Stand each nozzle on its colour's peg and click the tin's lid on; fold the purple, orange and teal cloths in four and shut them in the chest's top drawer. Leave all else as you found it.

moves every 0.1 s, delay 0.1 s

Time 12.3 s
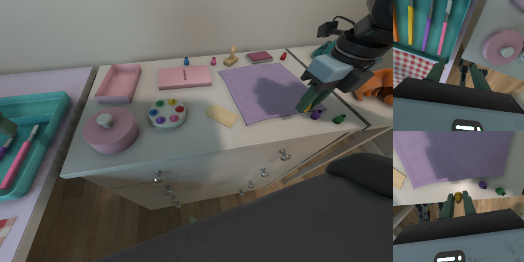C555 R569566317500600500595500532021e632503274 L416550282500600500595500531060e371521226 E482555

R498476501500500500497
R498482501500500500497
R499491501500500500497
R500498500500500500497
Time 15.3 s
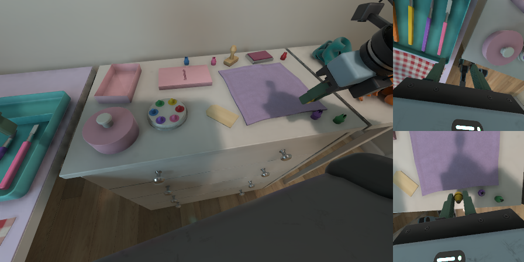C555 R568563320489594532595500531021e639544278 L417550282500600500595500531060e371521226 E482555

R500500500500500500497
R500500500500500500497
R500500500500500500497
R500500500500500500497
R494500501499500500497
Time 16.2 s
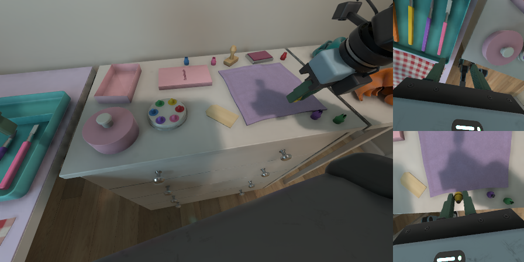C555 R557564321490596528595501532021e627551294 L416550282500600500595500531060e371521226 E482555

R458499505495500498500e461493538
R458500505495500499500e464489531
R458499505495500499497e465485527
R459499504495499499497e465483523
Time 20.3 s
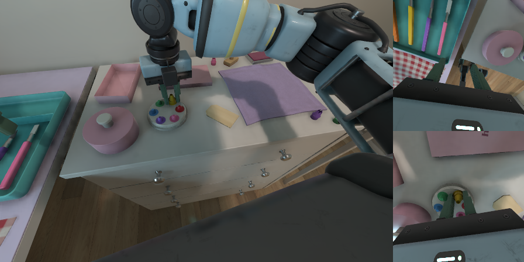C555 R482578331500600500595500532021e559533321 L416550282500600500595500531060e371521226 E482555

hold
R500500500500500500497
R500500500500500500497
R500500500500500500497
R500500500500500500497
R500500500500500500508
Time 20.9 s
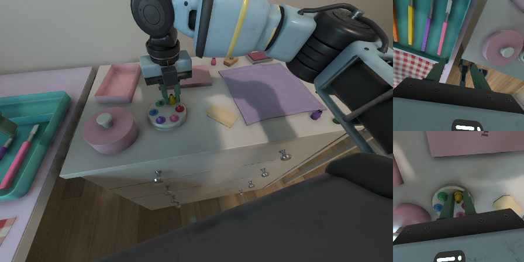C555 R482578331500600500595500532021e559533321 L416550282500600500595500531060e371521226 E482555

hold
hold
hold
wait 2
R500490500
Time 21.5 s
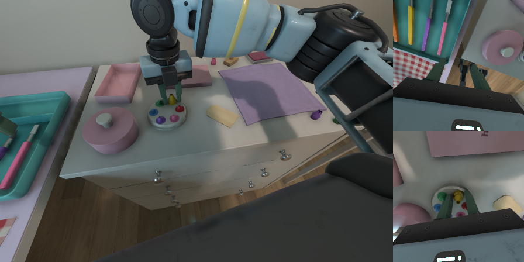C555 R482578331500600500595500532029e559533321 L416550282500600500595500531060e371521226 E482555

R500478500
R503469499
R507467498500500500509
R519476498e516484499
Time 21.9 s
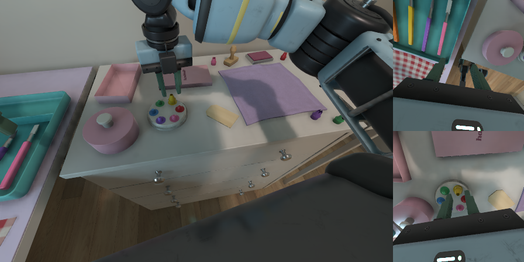C555 R484566331500600500595500532030e559528320 L416550282500600500595500531060e371521226 E482555

R531488497e531482499
R540497496e541490498
R544499495
R545501495500500499500
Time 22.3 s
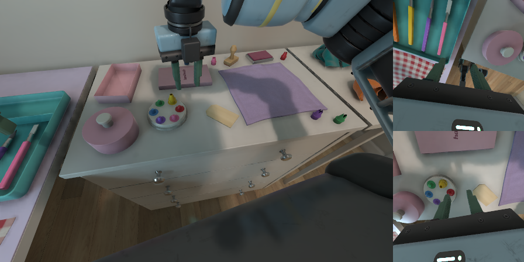C555 R499563330499600500595500532038e575524319 L416550282500600500595500531060e371521226 E482555

R544502495
R544502495
R544501495e542503489
R544501495e542502485
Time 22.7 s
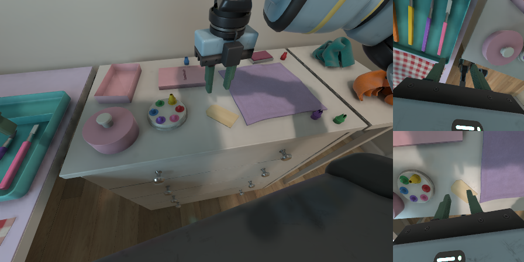C555 R519563328500600501595500532038e593526315 L416550282500600500595500531060e371521226 E482555

R544501495
R544502495
R544502495
R544501495
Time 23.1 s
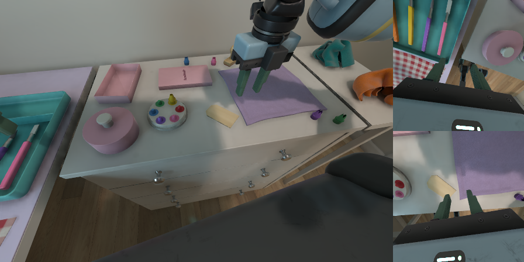C555 R538564326500600500595500532038e611529308 L416550282500600500595500531060e371521226 E482555

R544501495
R544501495
R544501495
R544501495
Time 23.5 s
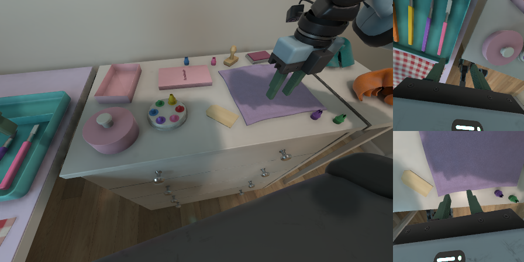C555 R557564324500600500595500532038e626532296 L416550282500600500595500531060e371521226 E482555

R544502495
R543505495
R541509496
R536513497
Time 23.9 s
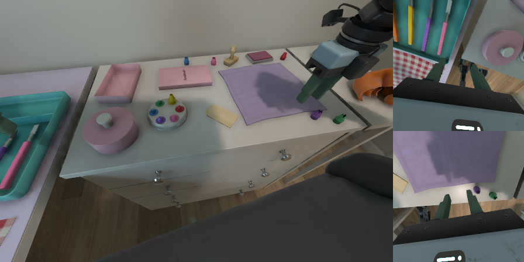C555 R573566322500600500595500532038e635535285 L416550282500600500595500531060e371521226 E482555

R529515497
R522513497
R515509498501500499500
R507505499
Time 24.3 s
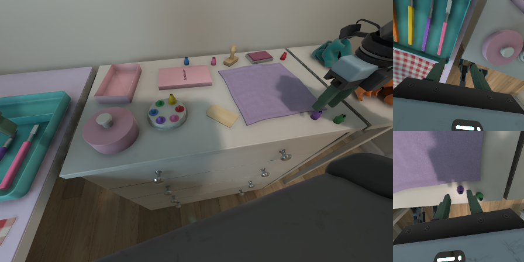C555 R585572321500600500595500532038e643537272 L416550282500600500595500531060e371521226 E482555

hold
hold
hold
R500501500
R500503500
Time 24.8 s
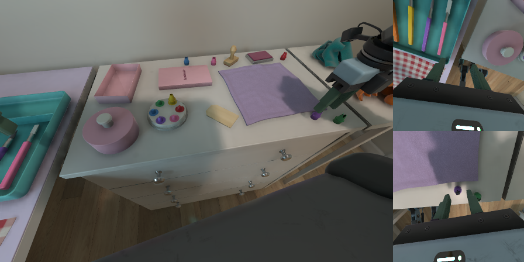C555 R586573321500600501595499532038e643537271 L416550282500600500595500531060e371521226 E482555

R500505500499501500500
R500506501
R500506501
R500506500
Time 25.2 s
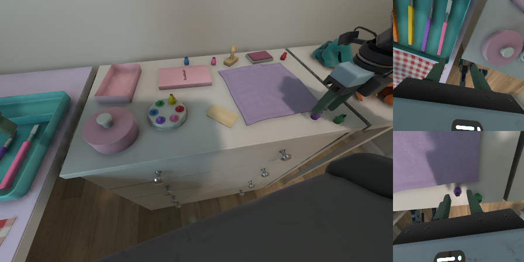C555 R586575321500600500595500531038e643538271 L416550282500600500595500531060e371521226 E482555

R499506500
R499506500
R500505500
R500505500
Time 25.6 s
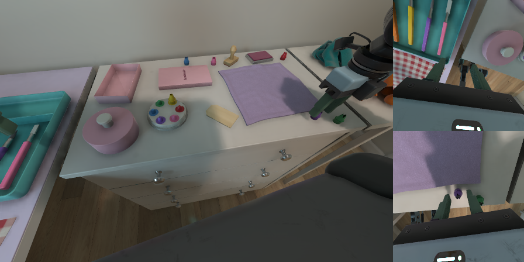C555 R586578321500600500595500531038e643538271 L416550282500600500595500531060e371521226 E482555

R500506500
R500506500
R500506500
R500505501
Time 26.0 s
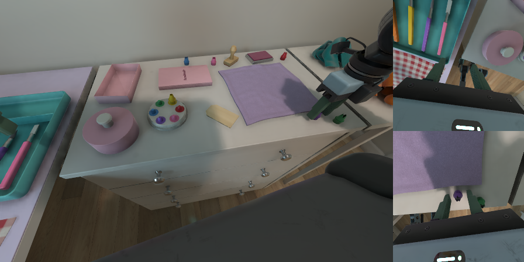C555 R586580321500600500595500531038e643538270 L416550282500600500595500531060e371521226 E482555

R500504501
R500503500
hold
hold
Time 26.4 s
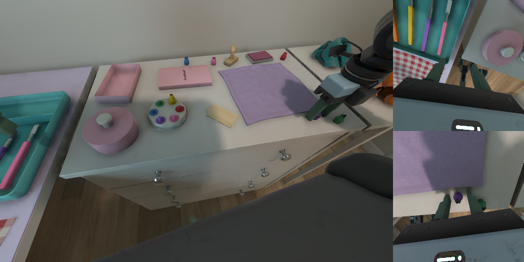C555 R586581321500600500595500531038e643538270 L416550282500600500595500531060e371521226 E482555

R500499500500500500497
R500500500500500500497
R500500500
R500500500
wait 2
R500500500500500500497
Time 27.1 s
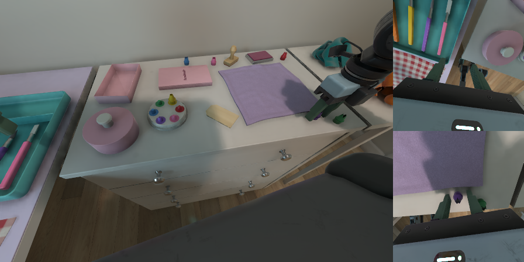C555 R586581321500600500595500531035e643538270 L416550282500600500595500531060e371521226 E482555

hold
R500500500500500500497
hold
R500500500500500500497
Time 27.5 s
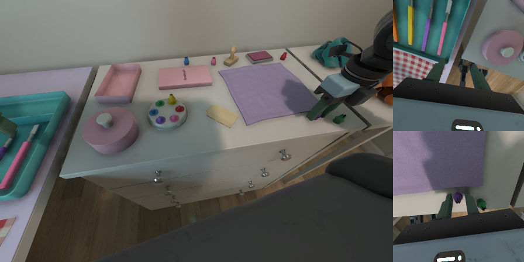C555 R586581321500600500595500531029e643538270 L416550282500600500595500531060e371521226 E482555

hold
R500500500500500500497
hold
R500500500500500500497
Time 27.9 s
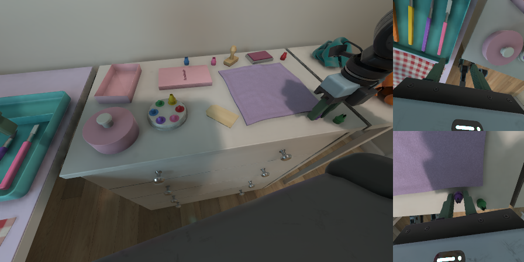C555 R586581321500600500595500531022e643538270 L416550282500600500595500531060e371521226 E482555

hold
R500500500500500500497
hold
R500500500500500500497
R500500500500500500497
R500500500500500500497
R500500500500500500497
R500500500500500500497
R500500500500500500497
R500493500500500500497
R500483500500500500497
R499472500500500501497
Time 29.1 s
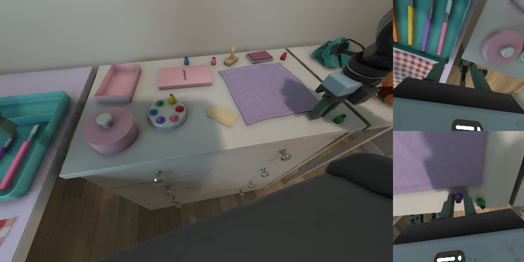C555 R586578321500600500595500531022e643538271 L416550282500600500595500531060e371521226 E482555

R498465500499500500497
R491467499500500500497
R482474499500500500497
R473484499500500500497e487492523 Le500500499
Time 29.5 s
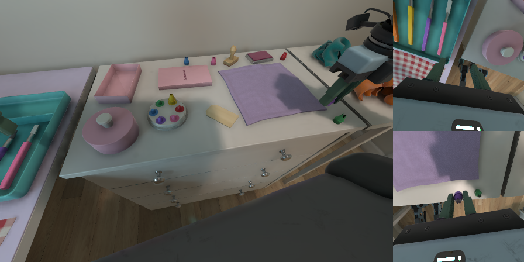C555 R582565321500600500595500531022e640536277 L416550282500600500595500531060e371521226 E482555

R464492499500500500497
R459497497500500500497
R457499497499500500497
R456499498499500501497
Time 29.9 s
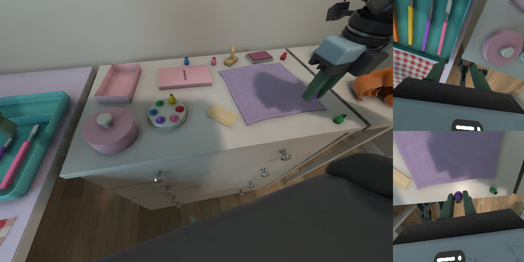C555 R565562320501600500595500531022e632533289 L416550282500600500595500531060e371521226 E482555

R456499498500500501497
R458499498500500500497e471491528 Le500500500
R457499498500500500497e469490527
R456499498500500501497
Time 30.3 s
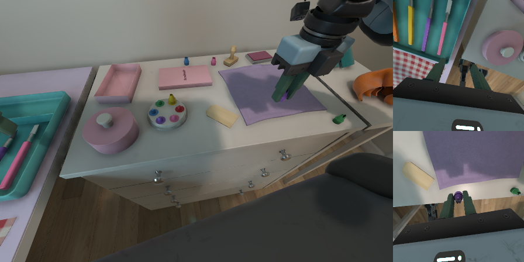C555 R546562319500600500595500531022e619530302 L416550282500600500595500531060e371521226 E482555

R457499498500499501497
R458499498500499501497
R457498498
R457499497e461492519
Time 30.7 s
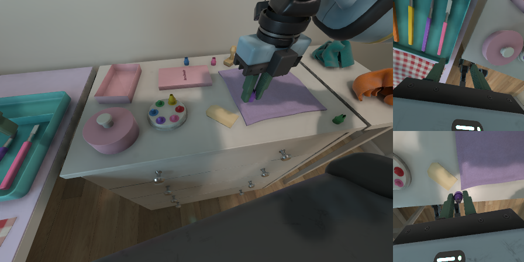C555 R528561317500600499595501532022e602527312 L416550282500600500595500531060e371521226 E482555

R457499497500500500497e460491515
R457498498500500500497e460491512
R456499498500500500497
R457499498
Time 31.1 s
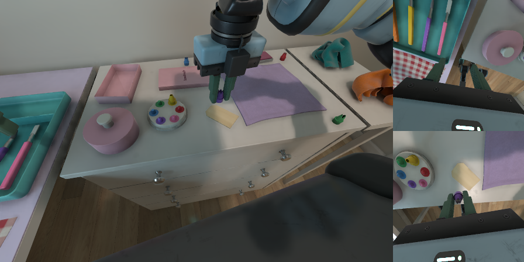C555 R509560316500600499595500532022e584523317 L417550282500600500595500531060e371521226 E482555

R458498498500500501497
R458499498500500501497
R457499498
R457499497500500500497
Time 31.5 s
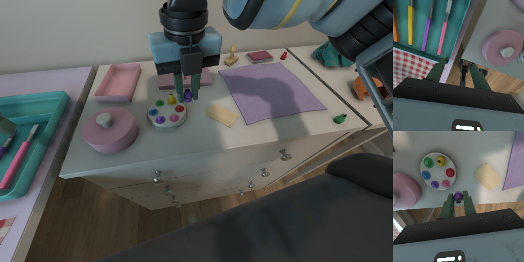C555 R491560315500600499595500532022e566522319 L417550282500600500595500531060e371520226 E482555

R458500497501500501497e462495497
R468507499501500501497e471499497
R481516499e484505500
R493520500
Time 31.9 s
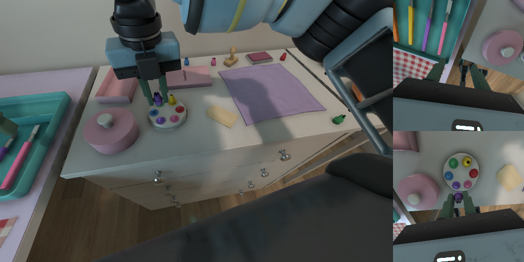C555 R477564314500600500595500532022e553522318 L416551282500600500595500531060e371521226 E482555

R497516500
R500511500
R500505500
hold
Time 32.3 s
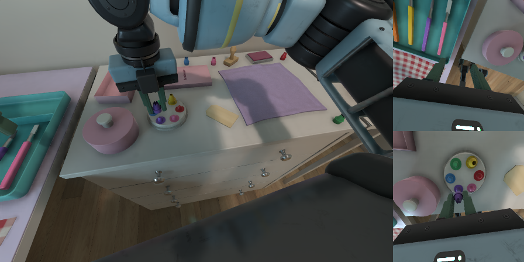C555 R476568314499600500595501532022e553525319 L416550282500600500595500531060e371521226 E482555

R500500500500500500497
R500500500500500500497
R500501500500500500497
R500503500500500500497
R500505500500500499497
R501505500500500499497
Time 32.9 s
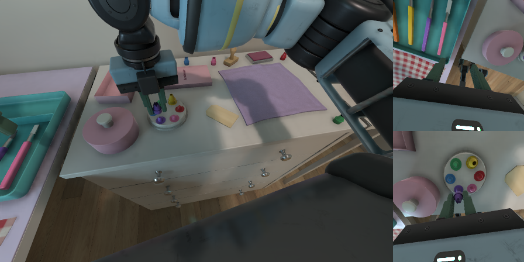C555 R476570314500600500595500531022e553525319 L416550282500600500595500531060e371521226 E482555

R500505500500500500497
R500506500500500500497
R500506500500499500497
R500506500500499500497
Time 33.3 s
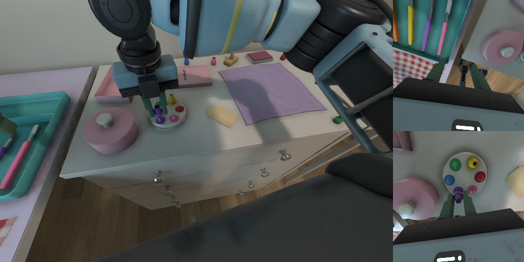C555 R476572314500600500595500532022e553526319 L416550282500600500595500531060e371521226 E482555

R500506500
R500506500500500500497
R500505500500500500497
R500505500500500500497
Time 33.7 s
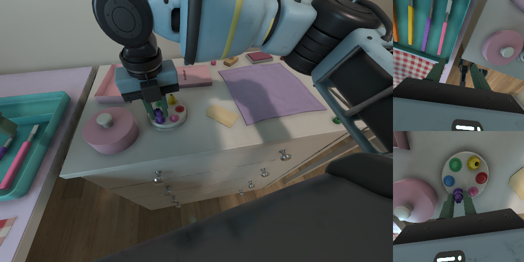C555 R476574314500600500595500532022e553528319 L416550282500600500595500531060e371521226 E482555

R500506500500501500497
R500506500500501500497
R500506500500500500497
R500505500500500500497
